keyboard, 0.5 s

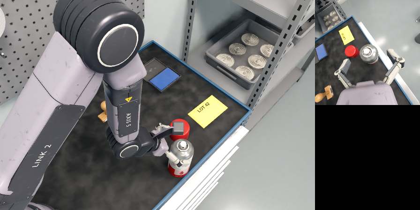R 67 642 325, 63 72 30, 43 0 -90, 92. Camera 810, 2 82 57, 100 -2 0

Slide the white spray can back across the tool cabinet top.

> d14 f50 w6
